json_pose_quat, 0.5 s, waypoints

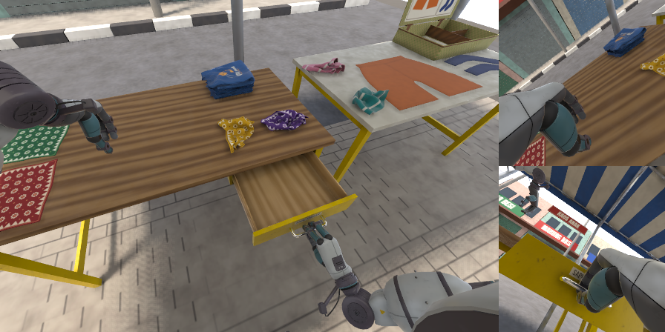R 402 -274 712, 87 14 -47, 47 6 88, 0, tips 20 50 152, 27 64 154, 6 62 152. L 685 302 1006, 1 1 -100, -100 -8 -1, 36, tips 21 -29 153, 30 -86 155, 6 -86 155. Base. Head -12 52. Camera 201 -16 1410, 60 -13 -79, -21 -98 0
{"right": {"position": [0.402, -0.274, 0.712], "rotation": [0.332, 0.561, 0.648, 0.394], "gripper": 0.000, "thumb": [0.020, 0.050, 0.152], "index": [0.027, 0.064, 0.154], "middle": [0.006, 0.062, 0.152]}, "left": {"position": [0.685, 0.302, 1.006], "rotation": [0.006, -0.736, 0.677, 0.000], "gripper": 0.036, "thumb": [0.021, -0.029, 0.153], "index": [0.030, -0.086, 0.155], "middle": [0.006, -0.086, 0.155]}, "base": [0.000, 0.000, 0.000], "head": [-0.209, 0.909]}

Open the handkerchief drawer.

{"right": {"position": [0.389, -0.276, 0.713], "rotation": [0.333, 0.559, 0.650, 0.392], "thumb": [0.025, 0.073, 0.142], "index": [0.028, 0.047, 0.147], "middle": [0.007, 0.060, 0.150]}, "left": {"position": [0.685, 0.302, 1.007], "thumb": [0.022, -0.030, 0.153], "index": [0.030, -0.087, 0.155], "middle": [0.006, -0.086, 0.154]}, "head": [-0.200, 0.909]}
